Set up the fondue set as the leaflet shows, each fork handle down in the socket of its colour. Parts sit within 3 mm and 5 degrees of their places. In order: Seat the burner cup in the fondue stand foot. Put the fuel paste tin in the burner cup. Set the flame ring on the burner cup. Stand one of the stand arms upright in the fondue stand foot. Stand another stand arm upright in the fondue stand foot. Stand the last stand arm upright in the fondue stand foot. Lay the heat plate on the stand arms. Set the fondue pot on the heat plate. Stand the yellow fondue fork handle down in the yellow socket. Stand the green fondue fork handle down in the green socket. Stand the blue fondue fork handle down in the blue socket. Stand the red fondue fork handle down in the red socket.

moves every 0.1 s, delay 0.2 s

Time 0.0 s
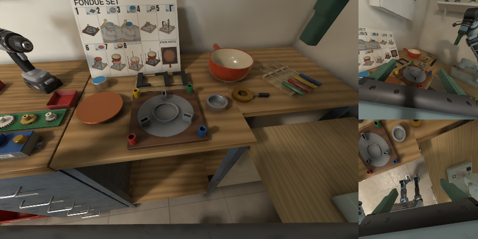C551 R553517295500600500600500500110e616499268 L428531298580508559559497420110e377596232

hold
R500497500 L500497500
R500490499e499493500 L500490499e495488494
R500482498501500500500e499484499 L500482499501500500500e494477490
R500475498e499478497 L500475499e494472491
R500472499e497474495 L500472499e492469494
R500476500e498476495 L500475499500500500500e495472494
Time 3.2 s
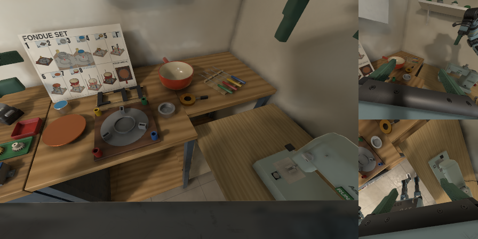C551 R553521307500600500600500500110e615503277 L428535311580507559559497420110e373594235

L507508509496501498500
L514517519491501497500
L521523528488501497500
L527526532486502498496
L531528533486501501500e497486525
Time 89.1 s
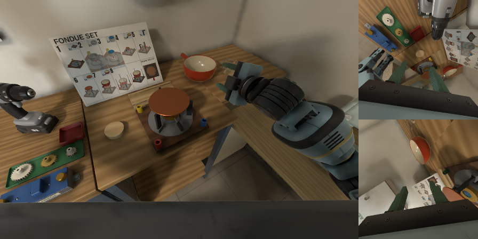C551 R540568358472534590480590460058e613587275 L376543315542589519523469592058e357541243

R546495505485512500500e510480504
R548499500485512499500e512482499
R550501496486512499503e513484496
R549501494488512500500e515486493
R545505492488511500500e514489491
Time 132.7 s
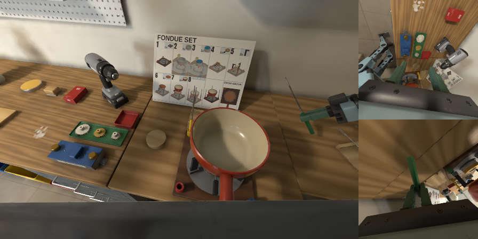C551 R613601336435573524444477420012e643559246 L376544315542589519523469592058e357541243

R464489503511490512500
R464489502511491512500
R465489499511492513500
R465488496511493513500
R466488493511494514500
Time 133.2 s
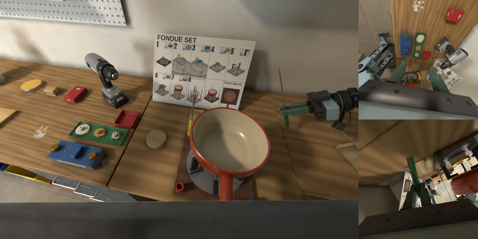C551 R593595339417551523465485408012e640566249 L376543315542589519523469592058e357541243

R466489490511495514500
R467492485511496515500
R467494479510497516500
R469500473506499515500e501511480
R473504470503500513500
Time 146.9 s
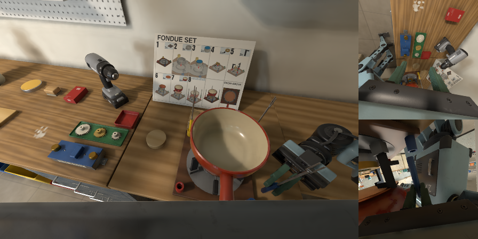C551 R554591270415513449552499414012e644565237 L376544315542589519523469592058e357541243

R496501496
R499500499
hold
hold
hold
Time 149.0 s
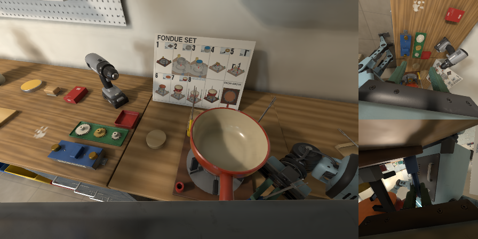C551 R549602266416501446554500416012e639576237 L376544315542589519523469592058e357541243

hold
hold
hold
hold
hold
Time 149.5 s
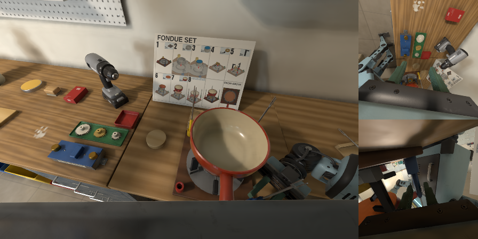C551 R549602266416501446554500416028e639576237 L376544315542589519523469592058e357541243

hold
hold
hold
hold
hold
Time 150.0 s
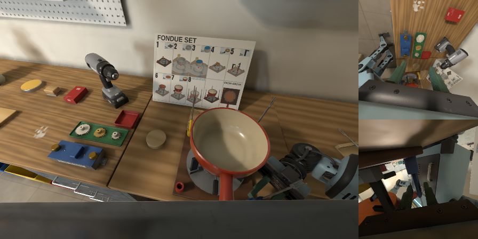C551 R549602266416501446554500416028e639576237 L376544315542589519523469592058e357541243

hold
hold
R510500507
R519500514500501499500
R521500522498506497500
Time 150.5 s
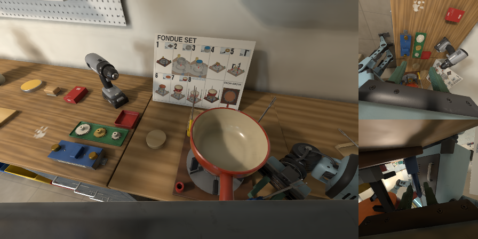C551 R549602266416501446554500416028e639576237 L376544315542589519523469592058e357541243

R519501527496511496500
R515502529495514495500
R512501529495516494500
R512500530495518494500
R513501531494518495500
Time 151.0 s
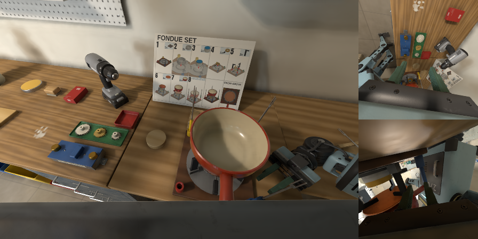C551 R559603278409504459541493409028e641572237 L376544315542589519523469592058e357541243

R514500531494517496500
R516499532495518496500
R517499532495518496500
R518499532494518496500
R520498532494518497500
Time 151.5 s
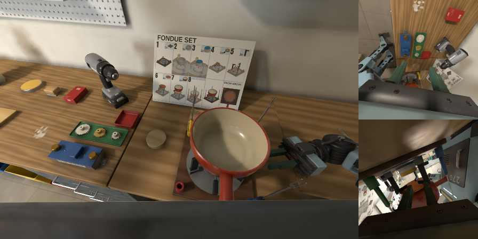C551 R567603296401510490507480402028e644565234 L376544315542589519523469592058e357541243

R522498532495518498500
R523497532495518498500
R524496531494518498503
R526496530494518499500
R528496529495518499500
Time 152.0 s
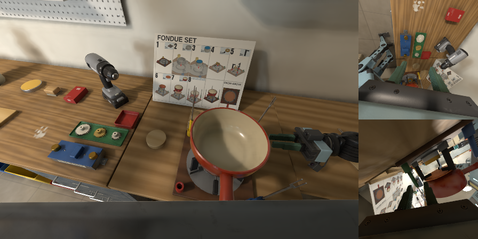C551 R579602313404516523473470408028e645559233 L376544315542589519523469592058e357541243

R529495529495518499500
R530495528495518500500
R531495527495519500500
R532495526495519500500
R534494525495518501500
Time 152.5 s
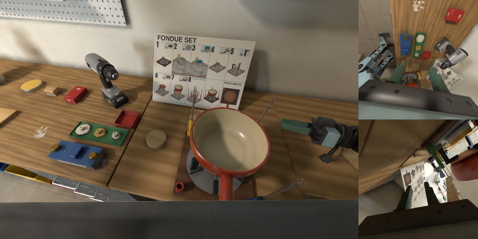C551 R595599330417522552444462427031e646553232 L376544315542589519523469592058e357541243

R534494523496518502500
R535494521496518502500
R536494520495518502500
R536493519496519503500
R536493517496519504500
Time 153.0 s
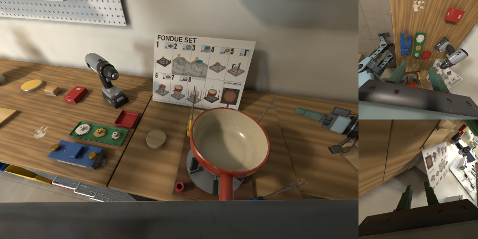C551 R614596343439526575424454454031e647549231 L376544315542589519523469592058e357541243

R536494514496518504500
R536493513497518504500
R536493512497518505500
R536493511497518505500
R536494509497518506500
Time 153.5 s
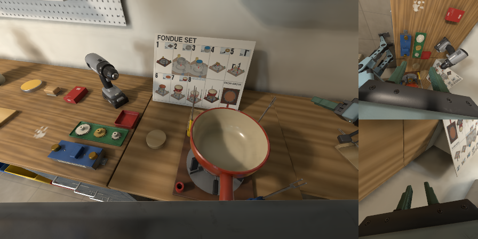C551 R634593351467529590417446487031e647546231 L376544315542589519523469592058e357541243

R535494507498518507500
R534494505498518507500
R532494502498517507503
R529495500499515507500
R526496499500513506500
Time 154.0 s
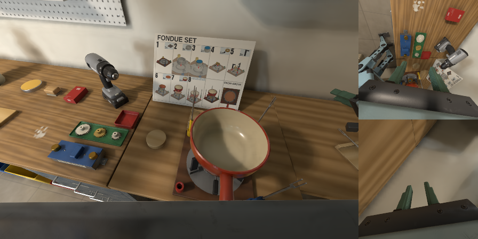C551 R654589355495532595425436517031e647545231 L376544315542589519523469592058e357541243

R526497498500513507500 Le499502500
R527496496500514508500
R528500494500515510500
R529490494503516510500
R527497490502516511500
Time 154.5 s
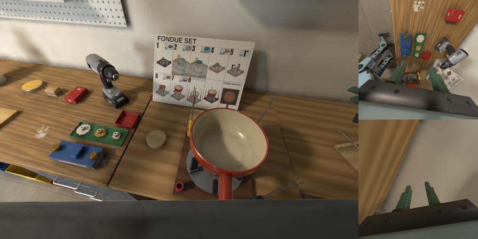C551 R669589354516534593442427537034e647545232 L376545316542589518523470593058e357542244

R527497489502515511500e500496497 Le499500500
R526498487502515512500e501496496
R525497486503515512500
R524497485504514512500
R523500484504513513500
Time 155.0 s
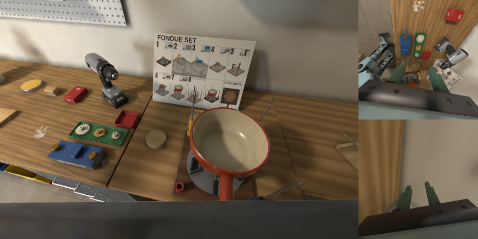C551 R684585349535536586471416546034e647541230 L376544315542589519523469592058e357542243

R522501483503513513500
R519502483503513513500
R517503483504513513500
R515503482504512514500
R513506482503511514500
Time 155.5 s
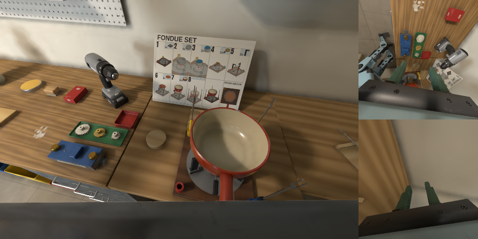C551 R697585340548540578505410543034e647537227 L376543315542589519523469592058e357542243

R511507484503511515500
R508508485503511515500
R505508485503510515500
R502509486502510516500
R499510488501509517500
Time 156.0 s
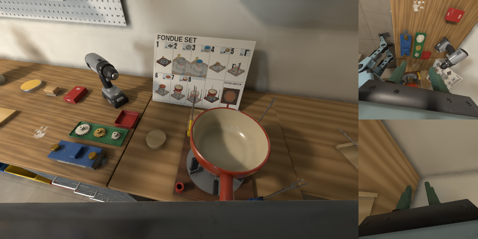C551 R704588330552549570538413532034e647532225 L376543315542589519523469592058e357542243

R496510489499508516500
R492511489498508516500e498490501
R489511489496508517500e499494501
R488511488495507517500
R486511487494506517500
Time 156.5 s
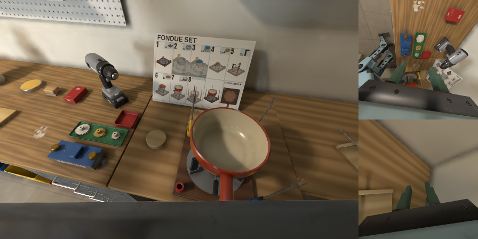C551 R702593323547564561567430522034e646527226 L376543315542589519523469592058e357541243

R483510486492506516500
R481509485490506515500
R480508484489505515500
R480509482488505514500
R479509480487505513500
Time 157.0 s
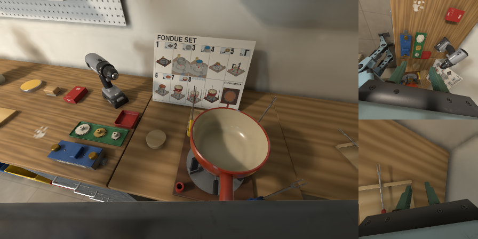C551 R694599316531583546588457520034e645525225 L376543315542589519523469592058e357542243

R479508478486505512500
R479507477485504511500
R479506477485503510500
R481506478485503509500
R484505481487502507500
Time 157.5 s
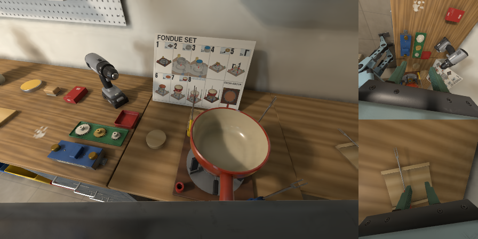C551 R682603304512597521597484519034e645525226 L376543315542589519523469592058e357542243

R488504485490502505500
R493502490494501503500
R497501496497500501500
hold
hold
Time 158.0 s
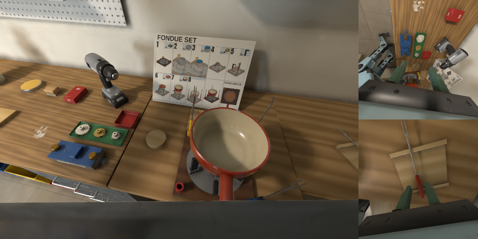C551 R674605295501600500599499516034e645525227 L376543315542589519523469592058e357541243

hold
hold
R501510499
R501520499500500501500
R501524500
R501522500
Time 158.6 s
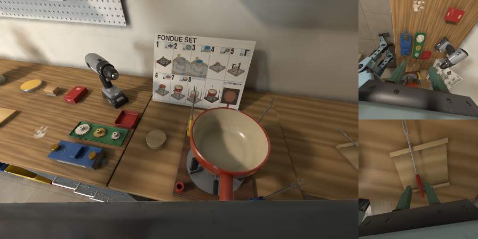C551 R674607295501600499599499516034e646526228 L376543315542589519523469592058e357542243

R500520499500501500500
R500517500
R500516500
R500514500
R500508499
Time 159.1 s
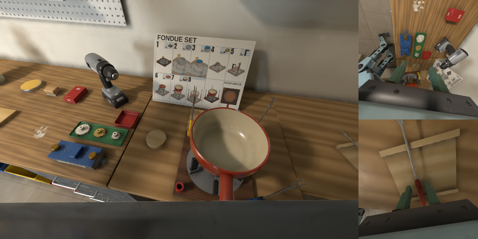C551 R674618294499600499599501516034e647534229 L376543315542589519523469592058e357542243

hold
hold
hold
R500500501500500500466
hold
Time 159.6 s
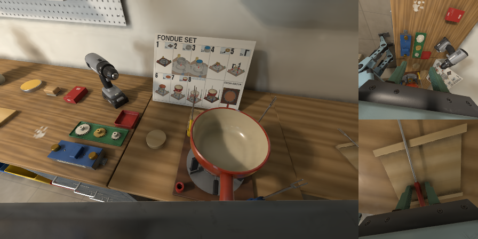C551 R674622294500600499599501516034e647536230 L376543315542589519523469592058e357542243

hold
hold
hold
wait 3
R500489500
R499477501
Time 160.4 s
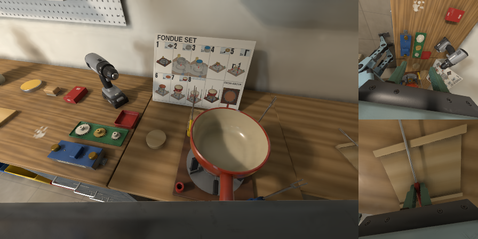C551 R674622294500600499599501516012e647536230 L376543315542589519523469592058e357542243

R491470506
R480470512
R472471519501499501500
R465475524503499502500
R461479527506499502500e499497502
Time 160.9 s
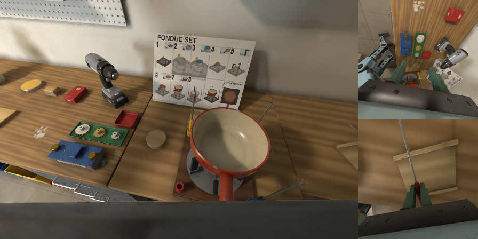C551 R669609298500600499599500516012e646530229 L376543315542589519523469592058e357542244

R460481529509499503500e500500502
R459483529510498504500
R459484530512498505500
R458487530512498505500
R458486530512497504500
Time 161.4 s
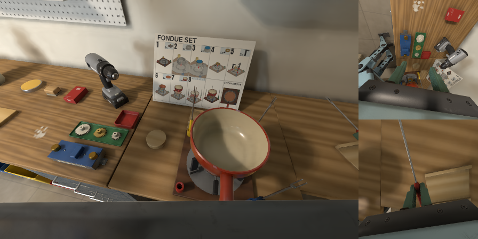C551 R647598314495599514598503519012e646531230 L376544315542589519523469592058e357542244

R459489529512497504500e499560512
R460489530512498505500e494559519
R458488531512498504500e491543523
R456489530512498504500
R456490530512498504500
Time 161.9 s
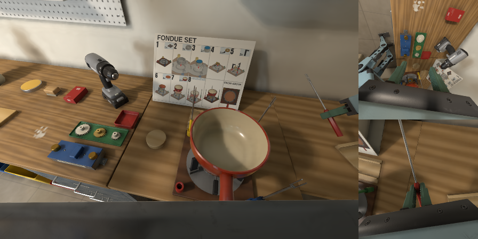C551 R624591330486592536597506524012e646554235 L376543315542589519523469592058e357541243

R457491530512498505500
R457490530512497505500
R457490529512497504500
R460491527511498504500
R464492525510499504500
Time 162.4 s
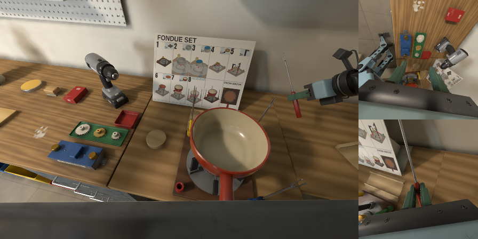C551 R600585347477581554595507530012e639570250 L376544315542589519523469592058e357542243

R473493518507499502500
R482493511504499501500
R491496505502499501500
hold
hold
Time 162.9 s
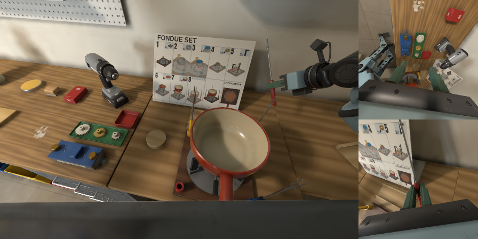C551 R584581358472571564594507533012e631577261 L376544315542589519523469592058e357542243

R501500500
hold
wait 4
R500500499
hold
hold
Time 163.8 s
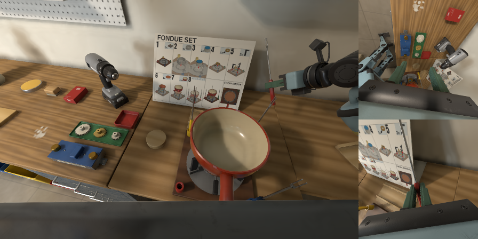C551 R584581358472571564594508533012e630578261 L376544315542589519523469592058e357542243

hold
Re497505501
Re490514504
Re484521506
Re481523507
Re479522508
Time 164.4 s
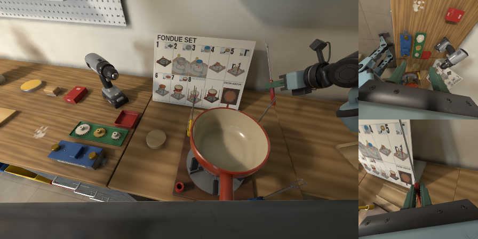C551 R584581357471571564594508533012e628581262 L376544315542589519523469592058e357542243

Re477521509
Re478518508
hold
hold
hold
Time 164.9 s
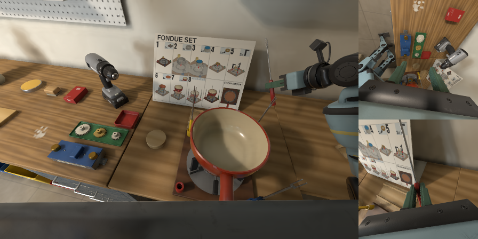C551 R584581357471571564594508533012e617592266 L376544315542589519523469592058e357542243

hold
B498502494
B493507483
B488513471
B484518461
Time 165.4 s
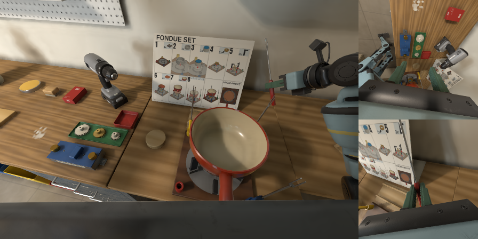C551 R584582357472571564594508533012e616592267 L376544315542589519523469592058e357542242

B480522451
B477525442
B475528435
B473531430
B471533426
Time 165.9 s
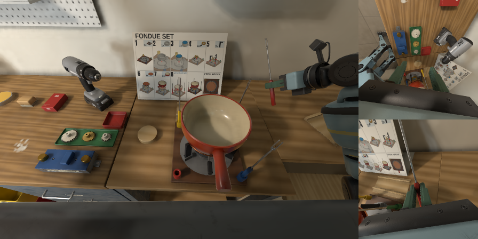C551 R584581357471571564594508533012e616592271 L376544315542589519523469592058e357542241

B471534424
B471534424
B472533427
B473530431
B475528436
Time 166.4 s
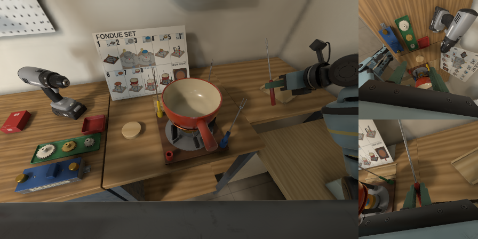C551 R584581358471571564594508533012e616593272 L376544315542589519523469592058e358542241

B478525443
B482521452
B485516462
B489511474
B494506485
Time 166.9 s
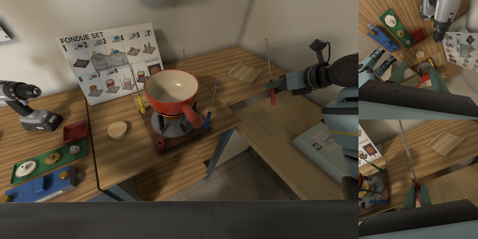C551 R584581358471571564594508533012e617593269 L376544315542589519523469592058e358542243

hold
hold
hold
hold
hold
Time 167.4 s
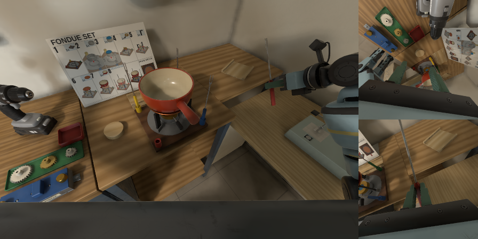C551 R584581357472571564594508533012e616592266 L376544315542589519523469592058e357542243

R491490497502500501500
R481480496504499501500
R472471493505499502500
R466466491506499503500
R462466489507498502500
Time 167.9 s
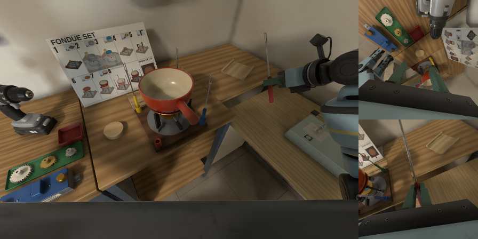C551 R579576356470568567594507534012e615592268 L376544315542589519523469592058e357542243

R459470488507498502500
R458474487507498503500
R456476486507498503500
R455479485507498503500
R454481485507498503500
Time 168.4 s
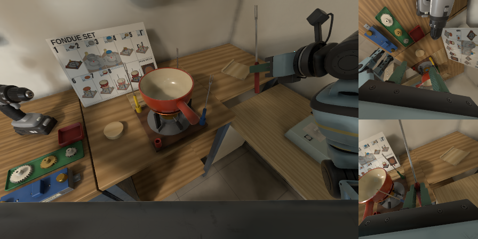C551 R557559350465557574592507538012e608590277 L376544315542589519523469592058e357542243

R454484485507498503500e471500517
R453486484507499502500
R453488483507499502500
R453491482507498503500
R452495482507498503500
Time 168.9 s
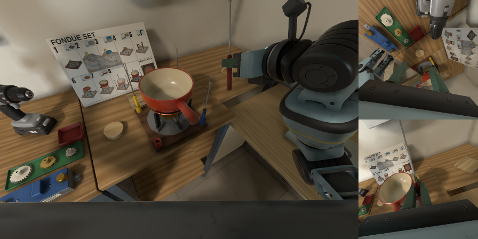C551 R531549341461545580591506541012e594590286 L376544315542589519523469592058e357542243

R452497482507498503500
R452500482507498503500
R453504482507498502500
R454509482507498502500
R455514482507498503500
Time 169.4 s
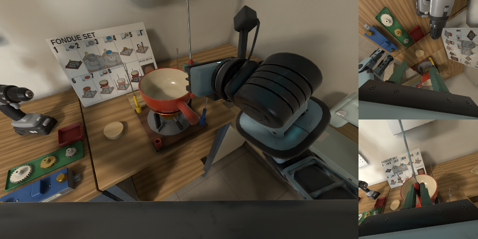C551 R504547331456532584589505544012e576591291 L376544315542589519523469592058e357542243

R459522483507498503500e483517487
R464529484507499503500e492519483
R472536487507499503500e501523479
R479541490507498502500e510524475
R488546494507498502500e520524473
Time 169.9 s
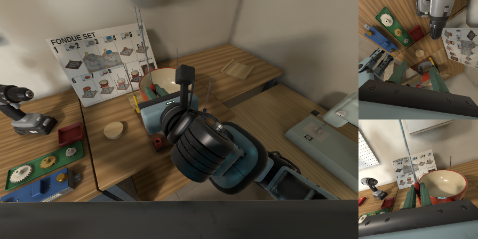C551 R482559322453518587588504547012e564599286 L376544315542589519523469592058e357542244

R495546496507498503500e526520473
R502545498507498503500e529516474
R507539500506499502500e528511477
R508530501504499501500
R505519501503499501500
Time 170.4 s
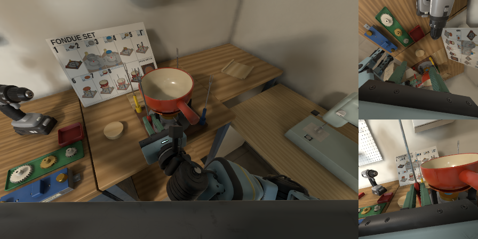C551 R478583319450504587587501550012e575611271 L376544315542589519523469592058e357542243

R503510501
R501503501
hold
hold
hold
hold
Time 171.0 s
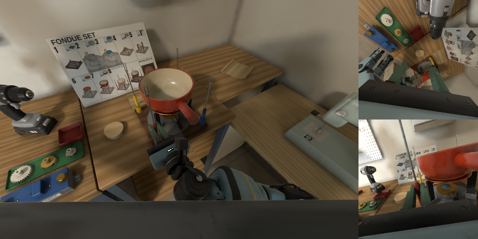C551 R480591320449500586586500551012e581613266 L376544315542589519523469592058e357542243

hold
R500499500
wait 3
R499504501
R498508502501501500500
R499509501
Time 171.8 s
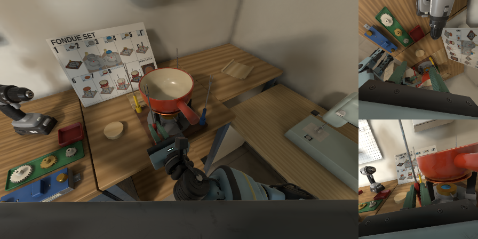C551 R480590320449500586586500551012e581613266 L376544315542589519523469592058e357542243

R500509500
R500509500
R500511500e503501499
R500512500
R500512500
